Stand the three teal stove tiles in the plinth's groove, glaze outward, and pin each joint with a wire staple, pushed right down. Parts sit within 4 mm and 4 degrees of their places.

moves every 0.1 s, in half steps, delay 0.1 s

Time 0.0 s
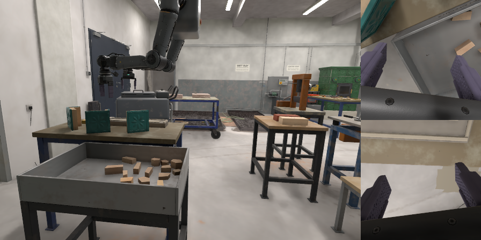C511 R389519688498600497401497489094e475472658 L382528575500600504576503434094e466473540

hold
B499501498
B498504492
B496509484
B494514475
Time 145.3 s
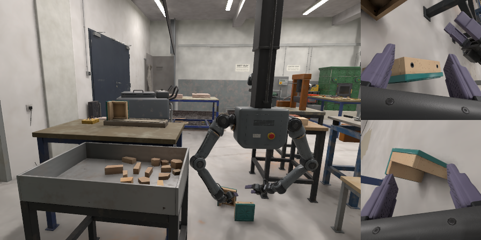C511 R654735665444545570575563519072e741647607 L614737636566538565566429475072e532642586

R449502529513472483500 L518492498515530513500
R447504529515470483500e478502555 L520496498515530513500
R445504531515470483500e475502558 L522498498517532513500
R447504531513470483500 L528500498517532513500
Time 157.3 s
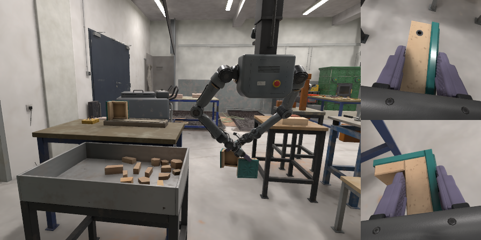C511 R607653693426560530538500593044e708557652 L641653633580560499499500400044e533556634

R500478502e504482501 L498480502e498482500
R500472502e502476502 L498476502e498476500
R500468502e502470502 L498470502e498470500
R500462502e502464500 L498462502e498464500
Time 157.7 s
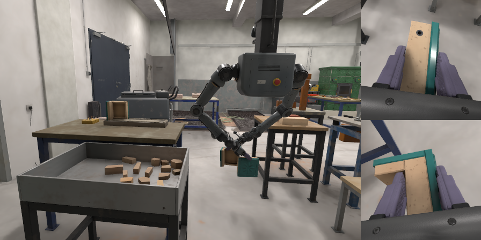C511 R607650693426560530538500593044e709554653 L641649633580560499499500400044e532553634

R500456500e504460499 L498456502e498458500
R500450500e507456503 L498452502e496456501
R500446502e511454504 L498448502e494454501
R500446502e511454504 L498448502e492454502
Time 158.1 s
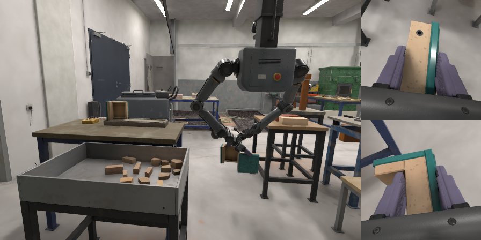C511 R607641693426560530538500593044e709545653 L641641633580560499499500400044e532544634

R498448502e509456502 L500450502e494456501
R500454500e504458501 L500454500e498458498
R500456502e502458500 L500458500e500458498
R500456500e502458500 L498458502e500458500
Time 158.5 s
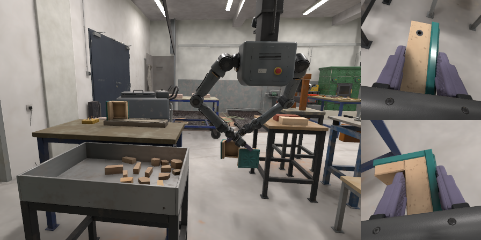C511 R607632693426560530538500593044e710536653 L641631633580560499499500400044e531534634

R500454502e504458501 L500454502e498458500
R500454502e506458501 L498454502e496456501
R500456502e504458501 L498456502e498458500
R500458500e502460500 L498460502e500460500
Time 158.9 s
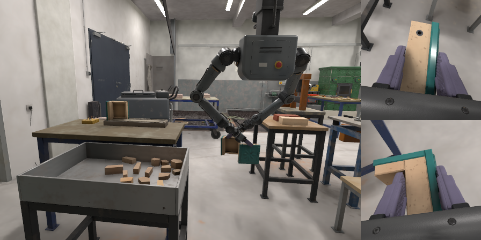C511 R607623693426560530538500593044e710527653 L641622633580560499499500400044e531525634

R500454500e504458501 L500456500e498458500
R500454502e504458501 L500456500e498458500
R500456502e502458502 L498458502e498458500
R500454502e504458501 L498456502e498458500
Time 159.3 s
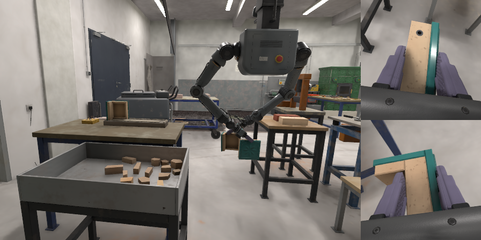C511 R607613693426560530538500593044e710518653 L641612633580560499499500400044e532516634

R500452502e504458501 L500454502e498456500
R500454502e502458500 L498456502e498458500
R500454502e504458501 L498454502e496458501
R500458500e502460500 L498458500e498460500
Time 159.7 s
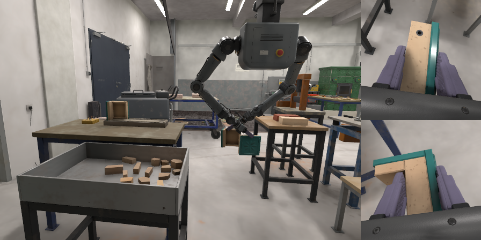C511 R607604693426560530538500593044e710509653 L641603633580560499499500400044e532507634

R500456502e504458501 L498458500e498458500
R500456500e504458501 L500456502e498458500
R500454502e504458501 L500456502e498458498
R500458502e502460500 L498458502e500460498
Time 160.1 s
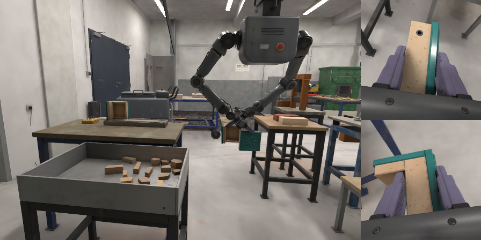C511 R607596693426560530538500593044e710500653 L641596633580560499499500400044e531498634

R500454502e504458501 L498456500e498458500
R500454500e504458501 L500456502e498458500
R500454502e504458501 L500456502e498458500
R500458502e502460500 L498458502e500460500
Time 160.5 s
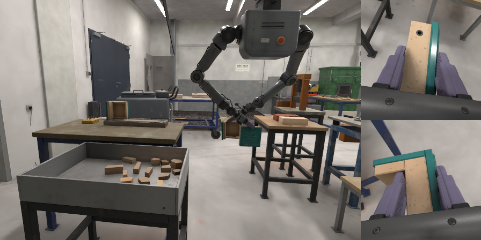C511 R607587693426560530538500593044e710491653 L641587633580560499499500400044e531490634

R500456500e504460499 L498458500e498458500
R500456500e504458501 L498458500e498458500
R500456502e504458501 L500456502e498458500
R500454502e504458501 L500454502e498458500
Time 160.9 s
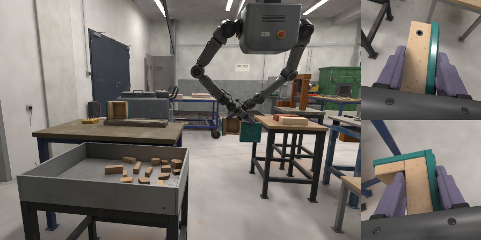C511 R607577693426560530538500593044e710482653 L641577633580560499499500400044e532481634

R500452500e506458501 L498454502e498456500
R500454500e504458501 L498456500e498458500
R500458502e502460500 L498460502e498460500
R500456502e502460502 L498458502e498460500
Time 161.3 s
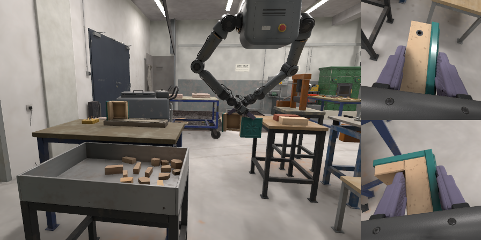C511 R607568693426560530538500593044e710473653 L641568633580560499499500400044e531472634

R500456500e504458501 L498456502e498458500
R500456500e504458501 L500456500e498458500
R500458502e502460500 L500462500e500460500
R500464502e497462496 L500466500e504462499
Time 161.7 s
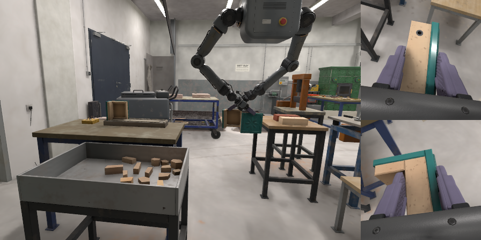C511 R607559693426560530538500593044e710465653 L641559633580560499499500400044e532463634

R500470502e495468497 L498472500e504466497
R500478500e500476498 L496480501e500476498
R500484500e500488500 L498486502e500488500
L500490502
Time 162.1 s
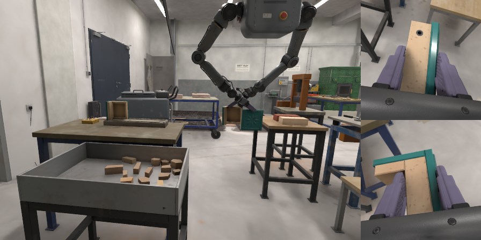C511 R607554693426560530538500593044e708458652 L641554633580560499499500400044e533456634

hold
R502494502
hold
hold
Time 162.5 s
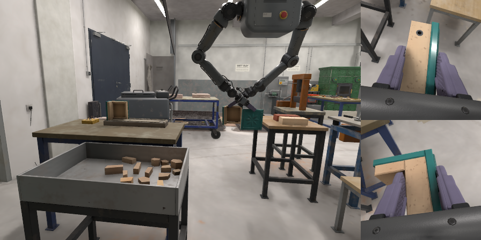C511 R607553693426560530538500593044e708457652 L641553633580560499499500400044e533456634

R521486504
R546480505498502502500
R571476508500504500500
R577472507500504500500
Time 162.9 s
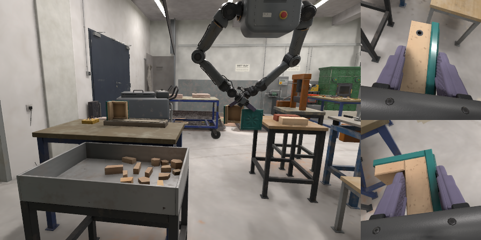C511 R610552693426560530538501592044e714456653 L640553633580560499499500400044e533456634

R577468507500504502500
R577468507
R579470507500502502500
R581468506500504502500 L496496503500498500500
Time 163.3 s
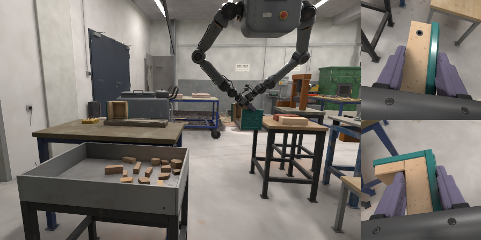C511 R627546694427560532541501591044e730451653 L641553633580560499499500400044e533456634

R580466502500504502500 L483492516500490500500
R579466496500504500500 L465488529500478498500
R576466493500504500500 L451486540500470500500
R576464491500504502500 L444484546500464500500
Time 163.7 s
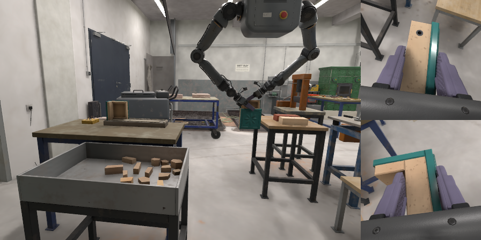C511 R644540694428560534543501590044e746443649 L638552636580560504505500400044e529454631

R575464487500506502500 L442482548500462498500
R574462483 L440484547500462498500
R571460478500504502500 L440482549500462500500
R571458476500506502500 L440482549500462500500
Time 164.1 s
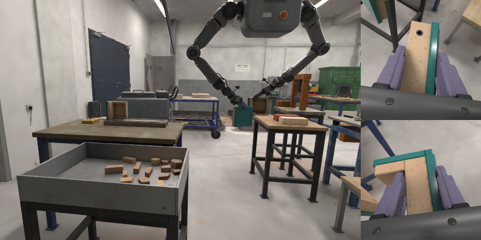C511 R663532690429560537547501588044e759435643 L625549647575560528535500406044e522451624

R568458472 L440482549500462498500
R567460468500504500500 L438484547500464500500
R565460469500506500500 L440482549500464500500
R561462469 L440482549500462500500
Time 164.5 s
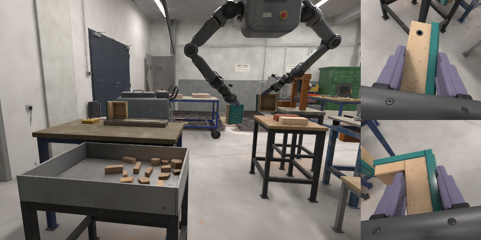C511 R678524684431560540550500587044e771424633 L611546657564560548560500420044e517447618

R550468476500502502500 L442484546500462498500
R536476485500502502500 L442484546500462498500
R517486493500502502500 L442484546502462500500
R506492499 L442484544502462500500
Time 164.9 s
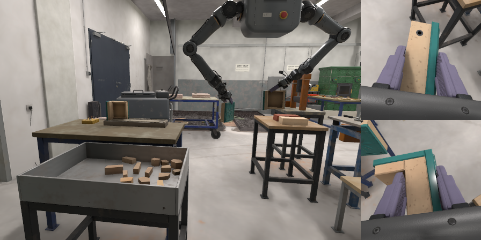C511 R688518679432560541552500585044e777416625 L600543666550560562578500438044e515446615

L445484544500462500500
L446484546500462500500
L446484546502464498500
L447486541502464498500
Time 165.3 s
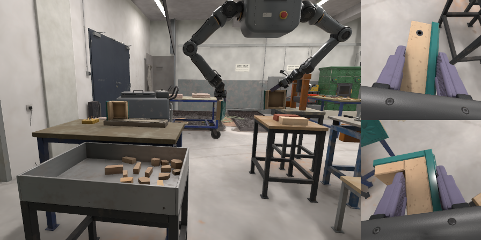C511 R690517678432560542553501585044e777415624 L586540678526561575594501467044e515446612

R500496500 L447486541500462500500
L449486543500462500500
L451484542502462500500
L451486540502462500500e514514509
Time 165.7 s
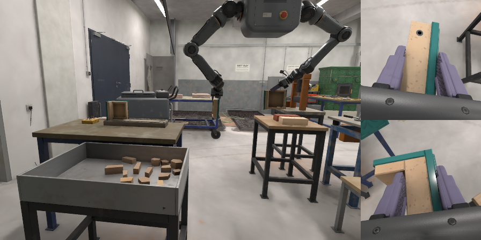C511 R690517678432560542553501585044e777416624 L574537687504561579600500495044e517448611

L453486540502462498500
L451484542502464498500
L453486540500464500500
L455488538500462500500
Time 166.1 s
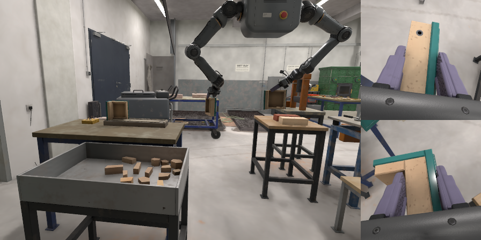C511 R690517678432560542553501585044e777416624 L565535695484560578598500520044e520451613

L459488539502462500500
L459486539502464500500
L458486537502464500500
L458486537502462500500
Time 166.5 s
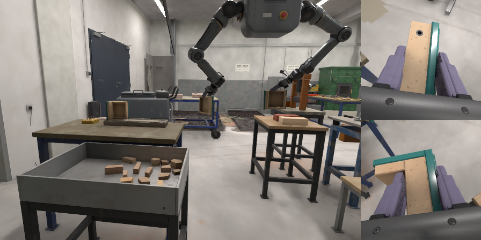C511 R690517678432560542553501585044e777416624 L554533704460560569587500550044e527456617

L460488536502462500500
L460488536502462500500
L458486537502464500500
L462486536502466498500
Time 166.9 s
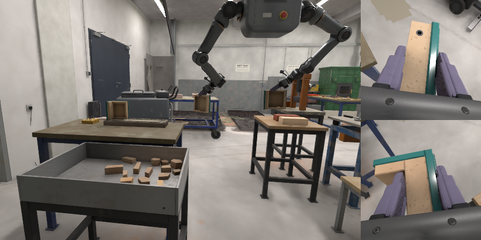C511 R690517678432560542553501585044e777416624 L545531712441560555568500573044e535460624

L469488529502472500500
L479490518500480500500
L490494510500490500500
hold
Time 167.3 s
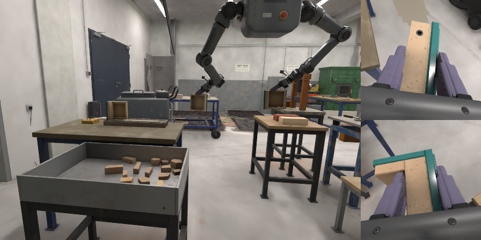C511 R690517678432560542553501585044e777416624 L538529718431560541551500586044e542462632

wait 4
L500496502
hold
hold
B500503502
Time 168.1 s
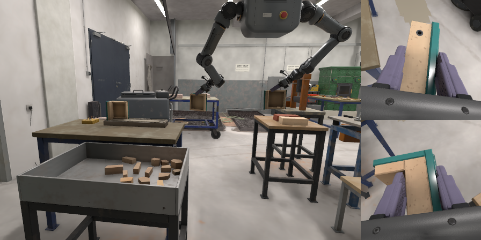C511 R690517678432560542553501585044e777416624 L537529718431560540550500587044e542462632

B502511510
L496494503 B504523521
L493492504502498502500 B506536531
B507547539
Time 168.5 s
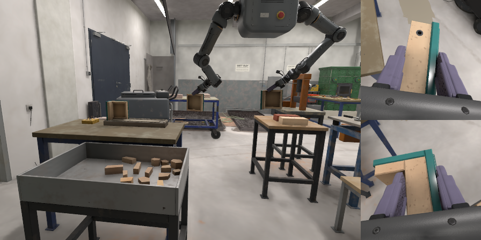C511 R683517680431561539550500587044e772415630 L530530716430561538547499588044e537462630

B507554546
L496496501 B507559551
B508562553
B508562553
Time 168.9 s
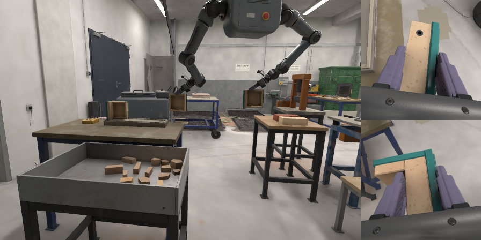C511 R642517690425560528536501593044e743416651 L485529701424560526532499595044e510462620

B508559551
B507554547
B506546540
B505537532
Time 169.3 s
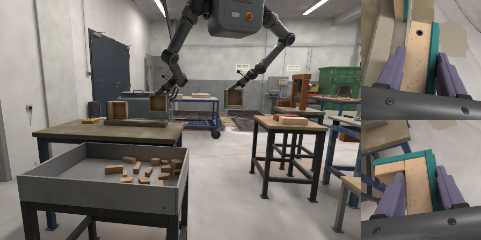C511 R602517693422560517521501598044e707416670 L445529680421560515517499598044e482462603

B504526522
B502514512
hold
hold
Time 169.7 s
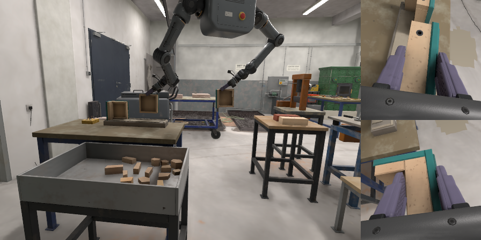C511 R587517692421560512515501599044e689416677 L431529670420560510512499599044e470462593

hold
hold
hold
hold
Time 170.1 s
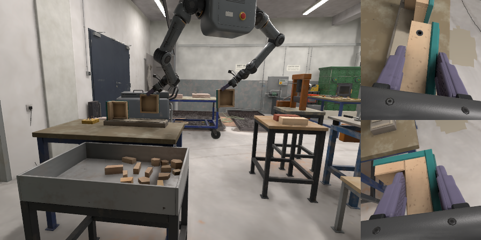C511 R588517692421560512516501599044e690416677 L432529671420560510512499599044e470462593

hold
L478506504
L455518507
L436526507
L432530505
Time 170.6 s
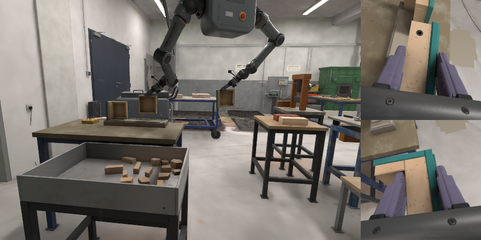C511 R588517692421560512516501599044e689416677 L427531671420560510512499599044e470462593

L436528505498500500500
L446524505
L458518506
L468514504
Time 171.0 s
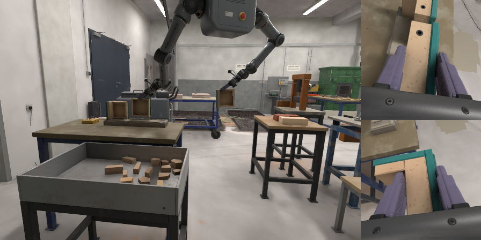C511 R588517692421560512516501599044e689416677 L414537672420559509511500599044e471462595

L470512504
L474510503
L486504503
L497498505
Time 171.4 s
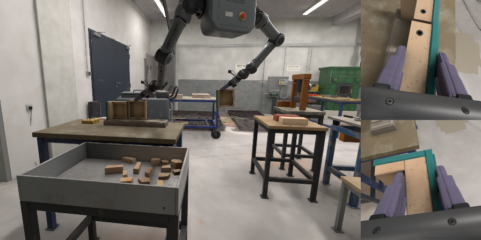C511 R588517692421560512516501599044e689416677 L407542673420560509511500599044e471462598

hold
hold
L494502501
L493506504
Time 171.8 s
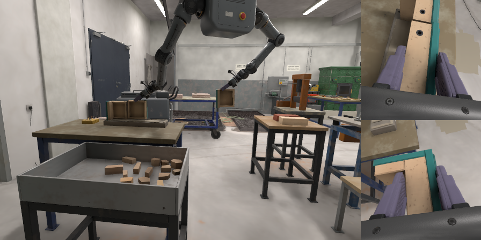C511 R588517692421560512516501599044e689416677 L406542673420560509512500599044e471462599

L495508505
L497508505
L498510500
L500508502
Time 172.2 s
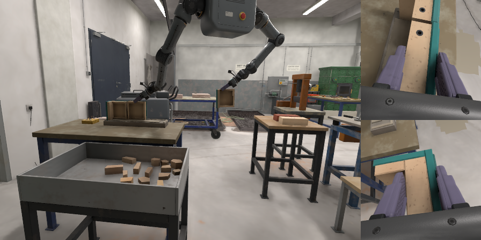C511 R588517692421560512516501599044e689416677 L405545674420560509512500599044e472462601

L502504502
hold
hold
L502500502
L504498501
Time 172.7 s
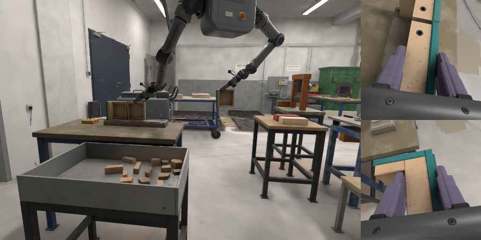C511 R588517692421560512516501599044e689416677 L404545674420560509511500599044e473462602

L504496501
hold
L500500500
L500502502
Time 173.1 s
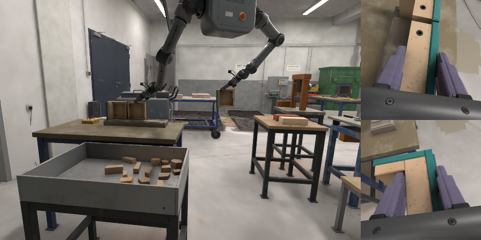C511 R588517692421560512516501599044e689416677 L405545674420560510512500599044e473462601

hold
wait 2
L500506500500500500524
hold
hold
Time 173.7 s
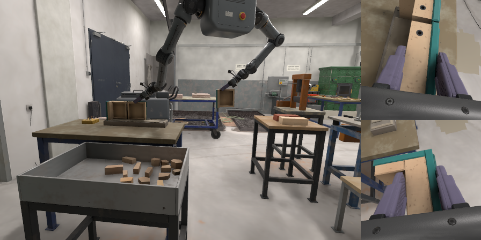C511 R588517692421560512516501599044e689416677 L405545674420560509512500599044e473462602

hold
hold
hold
L500486500
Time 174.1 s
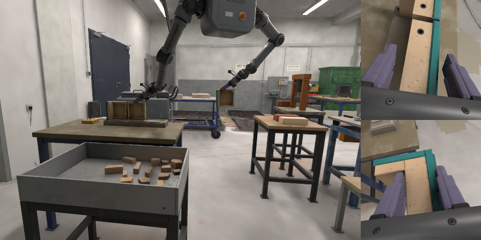C511 R588517692421560512516501599044e689416677 L405546674420560509512500599068e473462602

L500464500
L507442496500504500500
L523426491500512500500
L542420484500520502500e460484412
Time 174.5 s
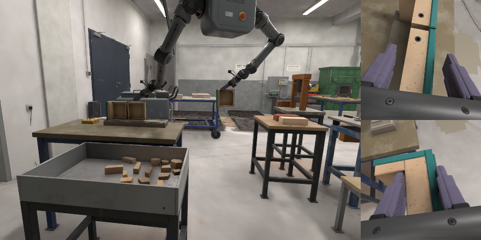C511 R588517692421560512516500599044e689416677 L406539674421560510513500599068e469461596

L559422478501528504500
L573428475500532502500
L572428473500532502500
L569430476500532502500
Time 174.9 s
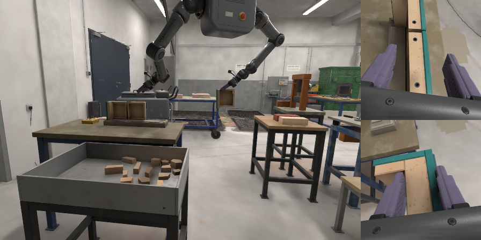C511 R588517692421560512516501599044e689416677 L416524670423559523529499596068e459455577

L565434477500530502500
L553446481500524502500
L540460486500518502500
L525476493500512502500
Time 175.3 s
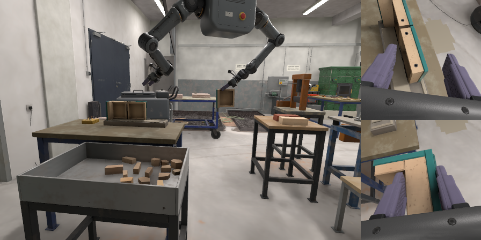C511 R588517692421560512516501599044e689416677 L432507663430558542551500586068e451445566

L510490498
hold
hold
hold
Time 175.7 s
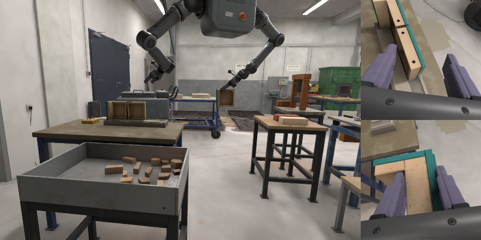C511 R588517692421560512516501599044e689416677 L435504662432557546556500583068e449443564

hold
hold
L502500502
hold
hold
L500500500
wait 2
B500500504
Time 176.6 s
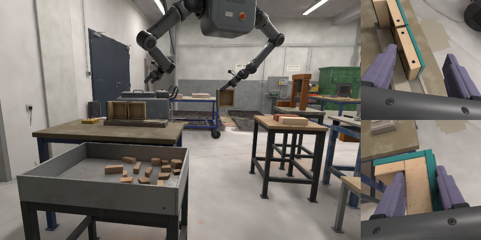C511 R588517692421560512516501599044e689416677 L435504662432557546556500583068e449443564

B501501512
B502503520
B503504529
B503505537
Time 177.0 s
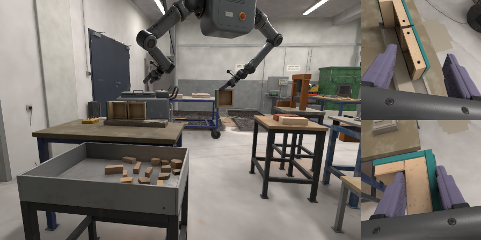C511 R584517693421560509512501599044e686416681 L432504658430557543553500585068e450443560

B504506544
L500500500 B505507550
B505508557
B506509563
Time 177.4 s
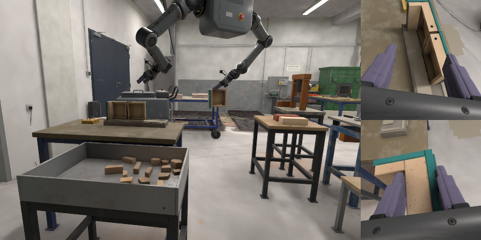C511 R571517694420560501501501600044e671416696 L424504643426557535543500590068e453443545

B506510568
B506510572
B507511576
B507511578
